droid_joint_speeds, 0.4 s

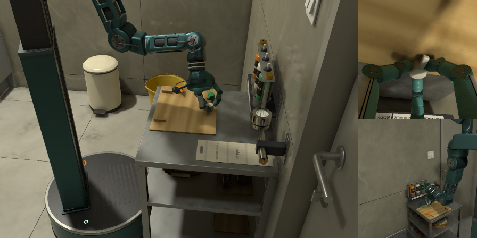R joints 29 12 88 -31 -87 -80, 449 -243 29, 35 -3 -93, 53 83 18, 22, tips 0 -18 151, 17 10 151, -16 10 151. Torso joints 736. Base. Camera 53 -1251 773, 21 77 -60, 97 -26 1

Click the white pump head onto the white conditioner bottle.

[-0.04, 0.03, 0.33, -0.06, -0.24, -0.14, 0.96, 0.000, 0.000, 0.000, 0.000, 0.000, 0.000, -0.003, 0.001, 0.000, 0.000, 0.000, 0.000, 0.000]
